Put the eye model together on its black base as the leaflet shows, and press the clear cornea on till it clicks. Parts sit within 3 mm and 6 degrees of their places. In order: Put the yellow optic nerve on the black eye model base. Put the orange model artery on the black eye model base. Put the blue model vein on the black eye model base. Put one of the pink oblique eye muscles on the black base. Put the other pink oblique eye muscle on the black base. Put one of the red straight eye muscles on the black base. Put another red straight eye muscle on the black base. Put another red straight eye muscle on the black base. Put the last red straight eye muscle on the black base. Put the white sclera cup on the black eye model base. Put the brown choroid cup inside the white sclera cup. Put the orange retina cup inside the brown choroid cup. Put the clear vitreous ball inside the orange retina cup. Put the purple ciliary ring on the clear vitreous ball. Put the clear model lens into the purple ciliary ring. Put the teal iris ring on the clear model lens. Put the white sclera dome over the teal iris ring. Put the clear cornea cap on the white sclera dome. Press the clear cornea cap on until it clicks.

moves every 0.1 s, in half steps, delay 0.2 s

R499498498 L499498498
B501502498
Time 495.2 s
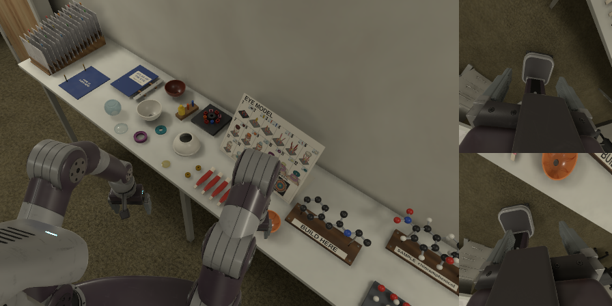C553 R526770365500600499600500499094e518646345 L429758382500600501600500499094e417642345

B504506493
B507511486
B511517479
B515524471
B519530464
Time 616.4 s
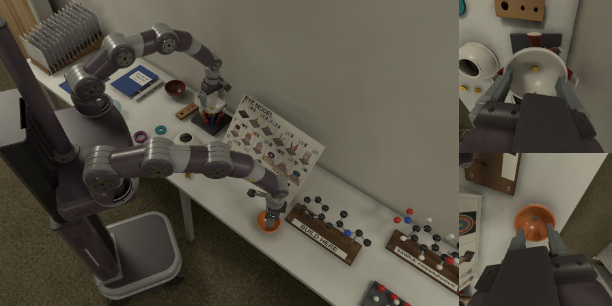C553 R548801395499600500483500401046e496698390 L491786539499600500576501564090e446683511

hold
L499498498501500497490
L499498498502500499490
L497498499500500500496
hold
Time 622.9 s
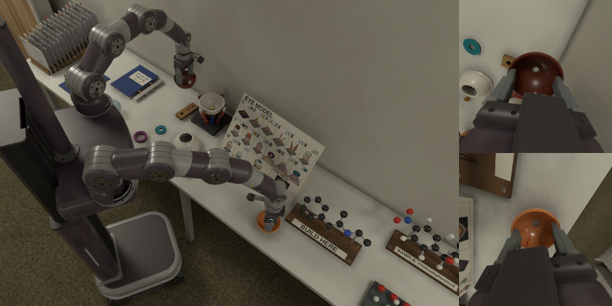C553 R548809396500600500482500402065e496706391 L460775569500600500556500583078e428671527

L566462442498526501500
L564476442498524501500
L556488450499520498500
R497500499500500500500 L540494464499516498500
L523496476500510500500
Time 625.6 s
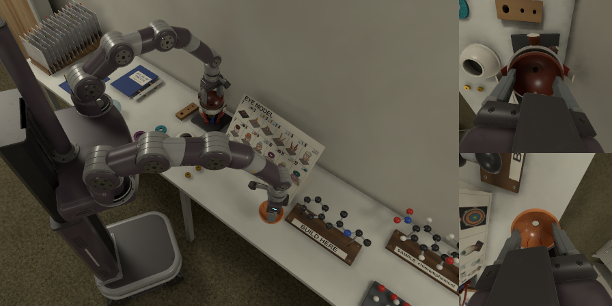C553 R548789396500600500482500402065e495687390 L490782539500600500578500563078e445680511

L497506499
hold
hold
hold
hold
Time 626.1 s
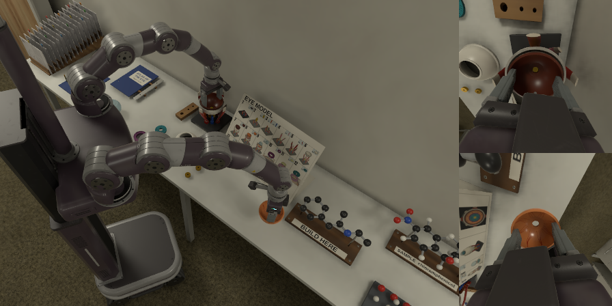C553 R548789396500600500482500402065e495687390 L491785539500600500578500563078e446681511

hold
L496498501
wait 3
L497500499
L497504499
L497508499
L498506501
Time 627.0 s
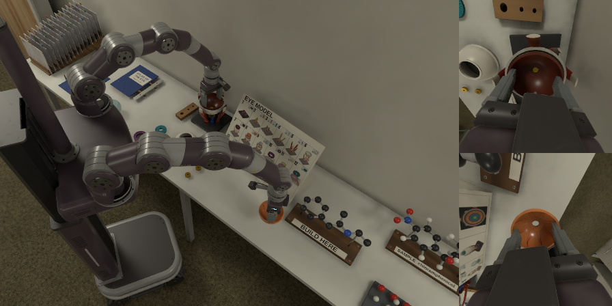C553 R548789396500600500482500402065e495687390 L490785539500600500578500563078e446681512

L498502501
hold
L497498499500500500490
L497498499500500500490
L497498499500500500496
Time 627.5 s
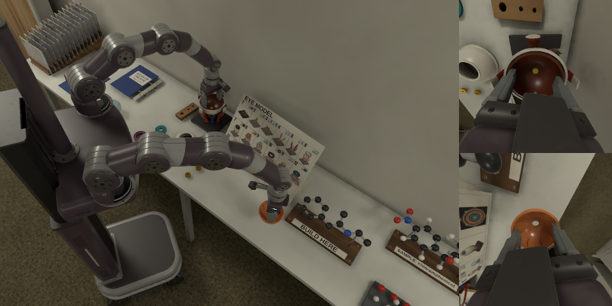C553 R548789396500600500482500402065e495687390 L490786539500600500578500563068e446682512

hold
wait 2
R496496500
R491490499 L498492501
R484482497 L498486501
R471468496 L498474501
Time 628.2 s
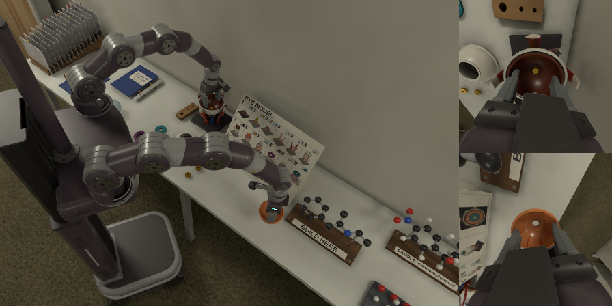C553 R548789396500600500482500402065e494686390 L490786539500600500578500563064e446682512

R458456496 L497466499
R447444496 L497462499
R440436494 L497462499
R438434493 L497470499
R438434493 L497480499
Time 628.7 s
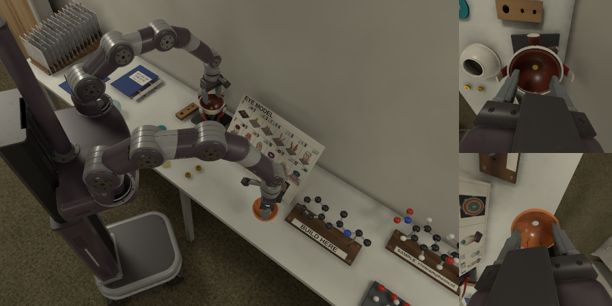C553 R539778395501600500482500402065e488669390 L490779539500600500578500563064e444676511

R445442495
R454450496
R464462496 L500498500
R476476498
R489488498
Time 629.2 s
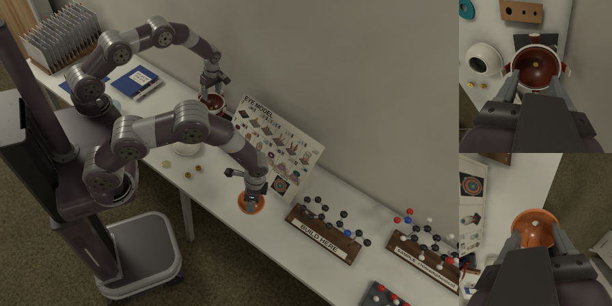C553 R525764394501600500482500402065e478653389 L490776539500600500578500563064e444675511

L497498499
hold
hold
hold
B500500501
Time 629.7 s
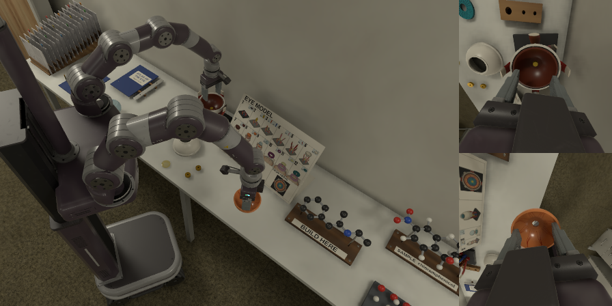C553 R523762393500600500482500402065e477652389 L490776539500600500578500563064e444675511

B499500502
B498501504
B497501506
B497501508
B496501510
B496502511
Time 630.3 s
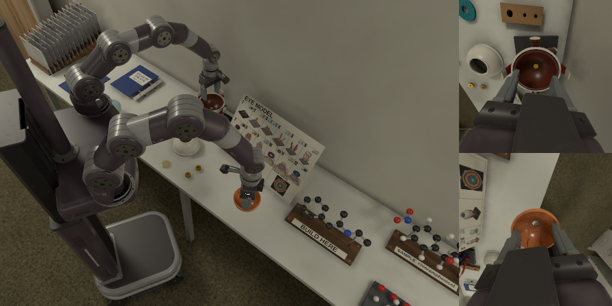C553 R523762395500600500483500401065e476652390 L488776540500600500577500564064e441675511

B495502512
B495502513
B494502515
B494502516
B493502517
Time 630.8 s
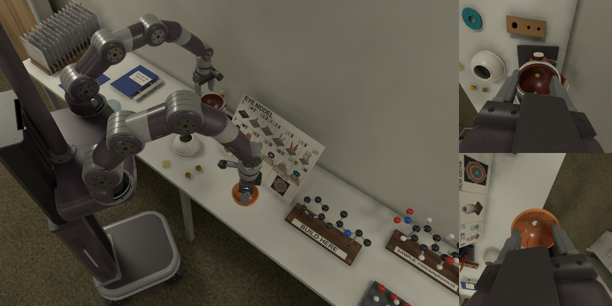C553 R521762401500600500488500401065e475652395 L480776545500600500574500567064e435675514

B493502517
B493502517
B493502518
B493502518
B493503518
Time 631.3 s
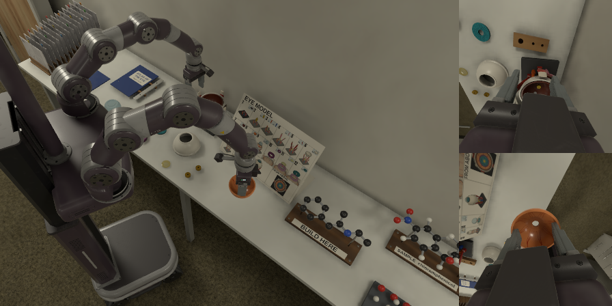C553 R519762409500600500494500400065e473652400 L468776550500600500570500572064e425675516

B493503518
B493502517
B493502517
B493502516
B494502515
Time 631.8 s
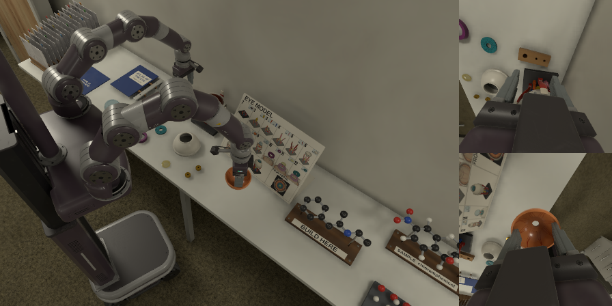C553 R515762418500600500500500400065e470652405 L456776555500600500565500576064e415675518

B495502514
B495502513
B495502511
R497498499 B496501510
B497501509
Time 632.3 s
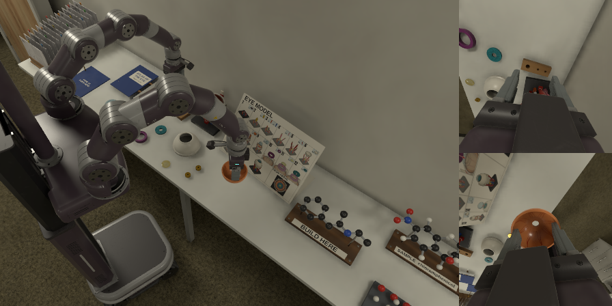C553 R512762424500600500506500400065e468652409 L446776558500600500561500579064e407675520

B497501507
B498501505
hold
B499500502
B496501509
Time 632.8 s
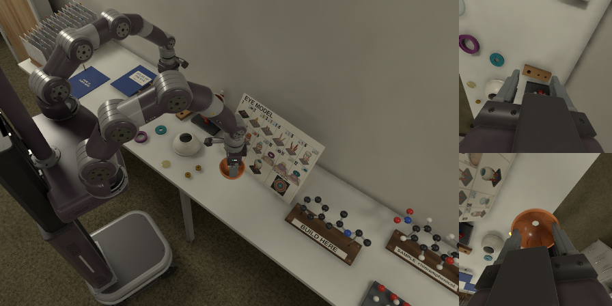C553 R510762428500600500508500400065e467652411 L441776560500600500559500581064e403675520

B492503521
B489504528
B491503522
B496502513
B502504515
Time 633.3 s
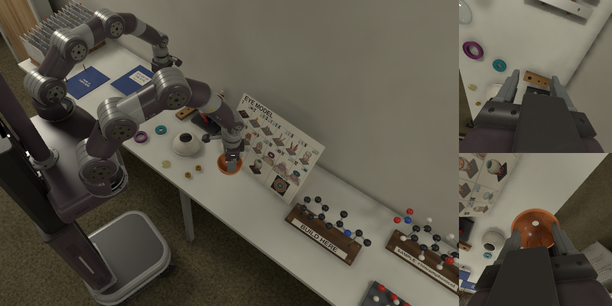C553 R506762435500600500514500401065e463652416 L429776562500600500554500584064e393674521

L506502500501500502500 B507507528
B511511544
B513515557
B514518565
L493496498 B515520571
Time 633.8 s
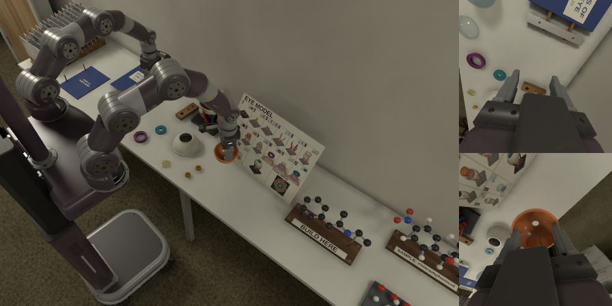C553 R504762453499600500525500403065e463652434 L414776572499600500545500589064e380675529

B516520572
B515519568
B513517562
B511513551
B508509536
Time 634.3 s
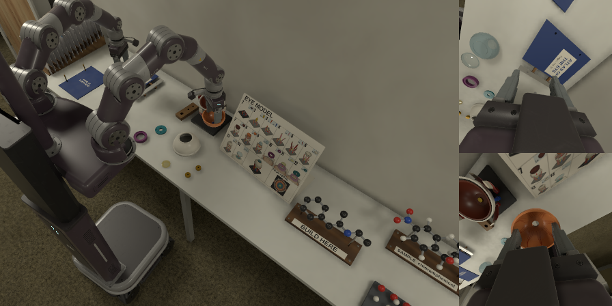C553 R489762500500600500548500412065e454652470 L371776592500600500521500598064e351674541

B504505520
hold
hold
hold
hold
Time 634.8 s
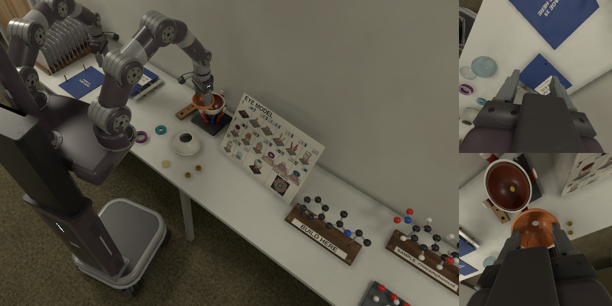C553 R480762515500600500556500417065e451652479 L355776596500600500512500599064e342674543

hold
hold
hold
hold
R502500499500508500500 L501502487500502500500
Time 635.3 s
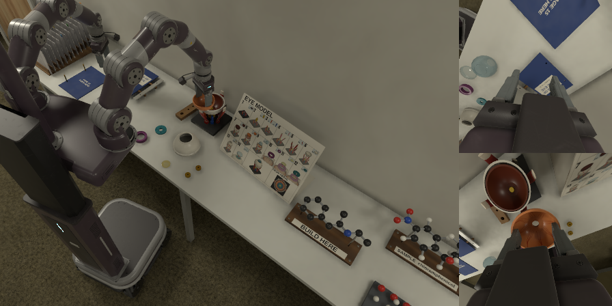C553 R481762515500600500556500417065e451652479 L355776596500600500512500599064e342675543

R506500504500518500500 L506506475500504500507
R510502509500534500500 L510514458500506500500
R514504514500548500500 L514522439500508500508
R519506516500562500500 L518528421500510500500
R522506520502570499500 L523530411500512500508
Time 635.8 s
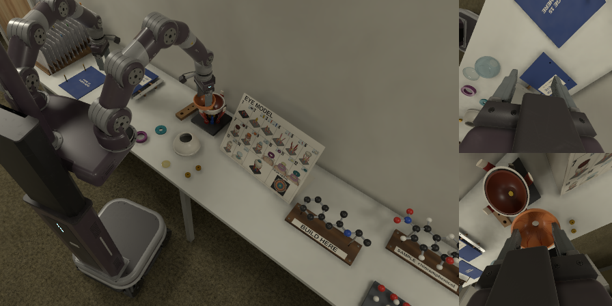C553 R482762516500600500540500408065e452654480 L357778590500600500515500599079e344672540

R522506520502574499500 L523532406500512500500
R523508521502576499500 L523532406499512498505
R523506521502574499500 L522532409499512498500
R521506522500574500500 L520532410498512501500
R521506522500574500500 L518528417498510501500
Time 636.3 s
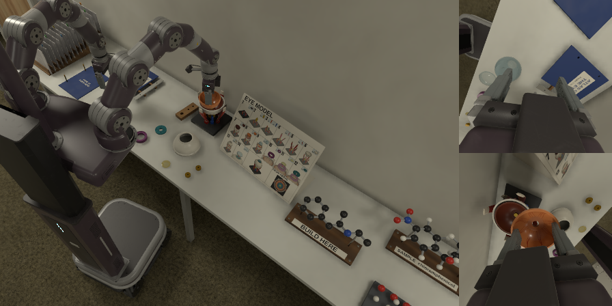C553 R489765522500600500476500403065e455660483 L363787567500600500526500597092e351669533

R523508521502574499500 L516524428499510498500
R520508518502566499500 L511518449
R517506517502556499500 L505510468500504500500
R510504511502540499500 L503504484
R505502507502524499500
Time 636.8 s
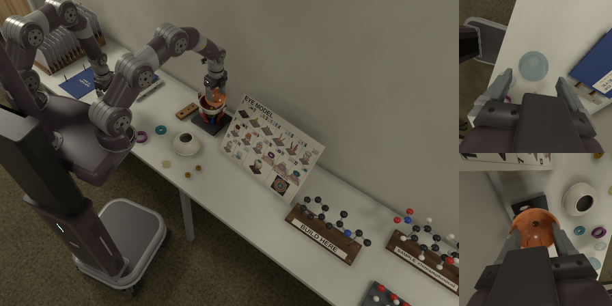C553 R494767528500600500423500437065e459667487 L367794549500600500533500594092e357670529

hold
R499498498500502500500
hold
hold
hold
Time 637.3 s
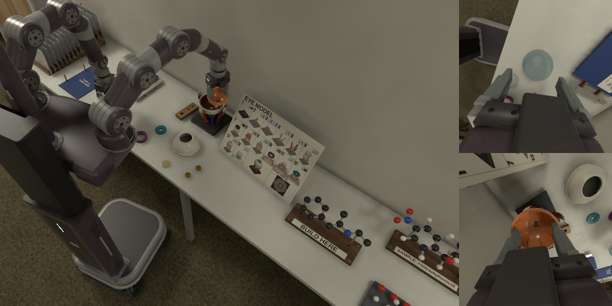C553 R496768529500600500414500449065e459668487 L368794548500600500534500594092e357670529

hold
L497500499
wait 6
R489506510 L496502501
R480518520 L497508503
R473534531 L496520506
R471544536 L496530506
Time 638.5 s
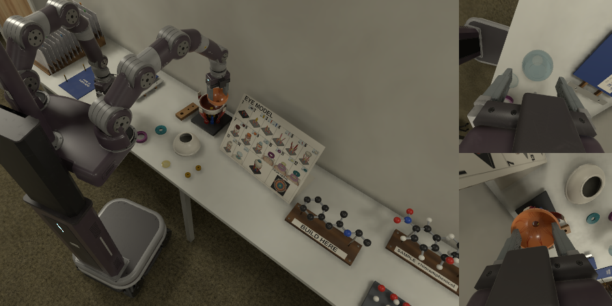C553 R495769530500600500414500449065e459670489 L367795548499600500534500594092e357671529

R473550531 L495538504
R479546523 L496538501
R487540511 L497534499
R492532503 L499528498
R497524499 L499518496
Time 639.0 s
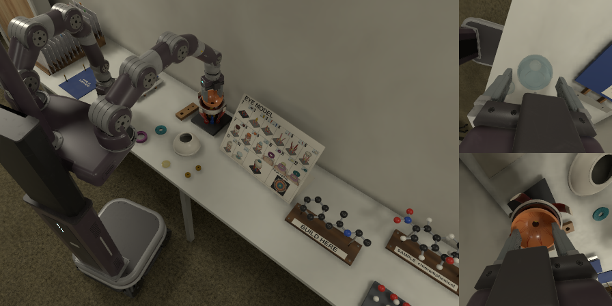C553 R489782538500600500414500449065e457681494 L367804549499600500534500594092e358680532

R499518498 L499508498499500498481
R499512498
R497506499 L499500498500500500500
R497502499
hold
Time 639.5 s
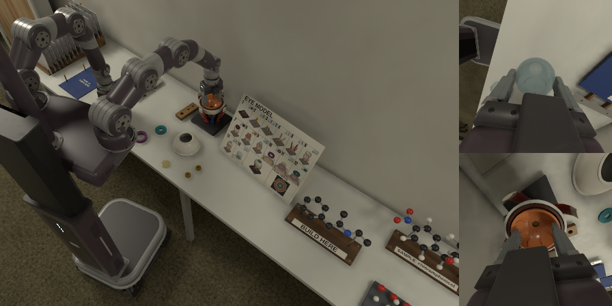C553 R489787538500600500414500449065e457685495 L367807549500600500534500594079e358682533

L497502499500500500490
hold
hold
R499496498500500500490
R499496498500500500490
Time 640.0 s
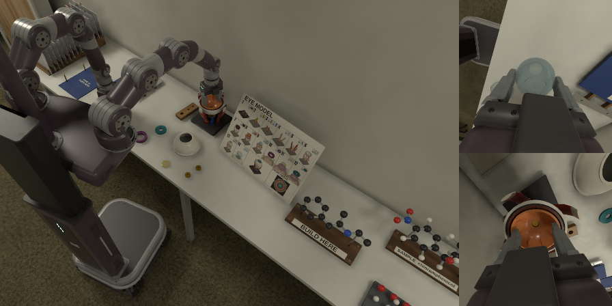C553 R489788538500600500414500449065e457685495 L367807549500600500534500594079e358683533

R497498499500500500497
hold
R497496499 L497500499
R499490498 L497490499
R499480498 L497478497
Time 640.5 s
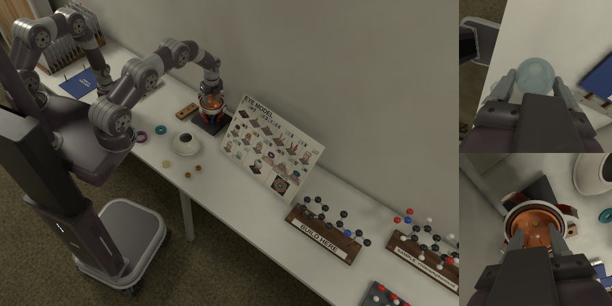C553 R489788538500600500414500449052e457685495 L367807549500600500534500594079e358683533

R496464495 L493462486
R491448488 L486452473
R484436478 L478452459
R477428468 L476462453
R471432462 L478476459
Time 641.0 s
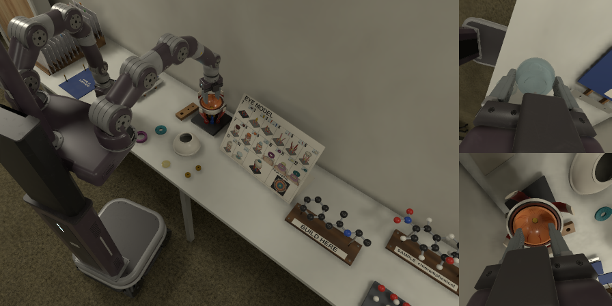C553 R488780537500600500414500449052e456675493 L365800546500600500534500594079e356673530

R471442462 L485488471
R478458470 L490494484
R485474478
R491488488
hold
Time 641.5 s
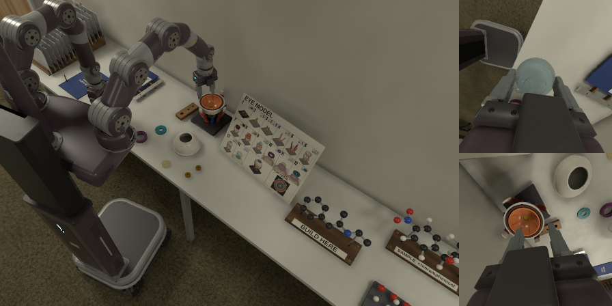C553 R482765529500600501414501449052e451660487 L361796538500600500534500594079e355670527

hold
hold
B499500499
B496496490
B490489473
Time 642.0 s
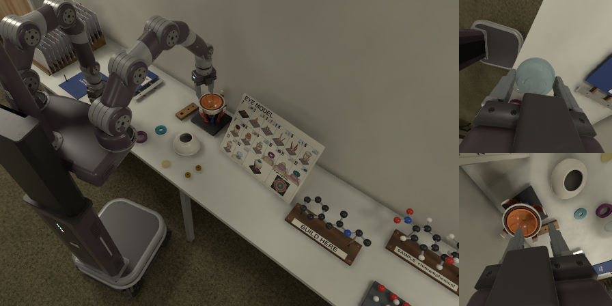C553 R481764528500600500414500449052e451659486 L361796538500600500534500594079e355670527

B482482455
L505494492 B476477443
B474476438
R500496494 B476477441
B481481451
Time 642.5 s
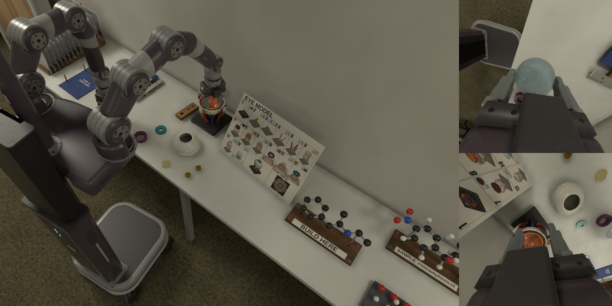C553 R496764500500600500408500462052e461659459 L378796527500600500546501589079e373669515

B487487467
B495494486
B499493498
B501485501
B500473501
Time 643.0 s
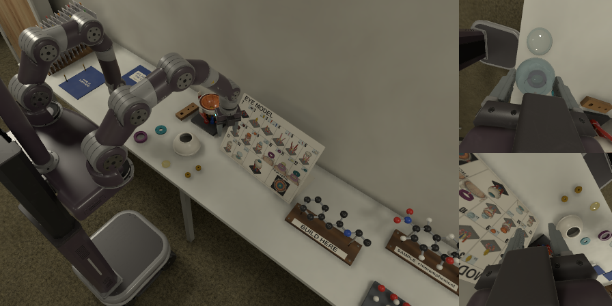C553 R506764473500600501404500473052e466659441 L393796514499600500557500582079e384670505

B500462501
B500452500
B500445500
B500439500
B500434501
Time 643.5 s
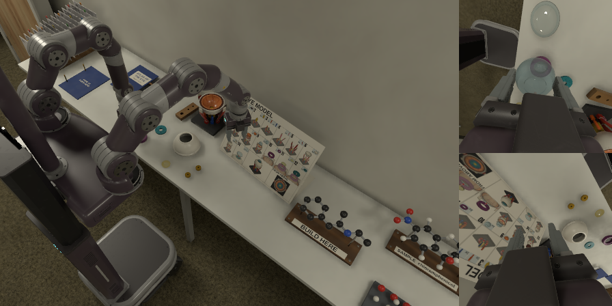C553 R520764462500600500404500473052e482659427 L406796503500600500557500582079e400670492

B500433501
B500432500
B500432500
B500437500
B500442500
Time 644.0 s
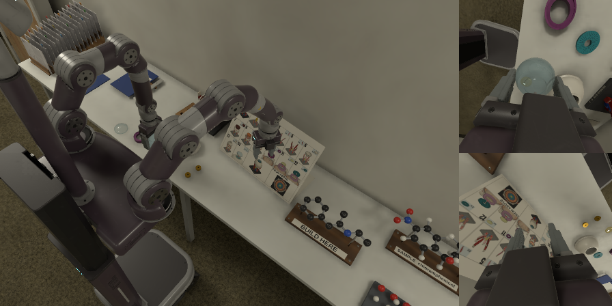C553 R547764440500600500404500473052e510659405 L433796481500600500557500582079e428670470

B500447500
B500456500
B500466500
B500476500
B500487500
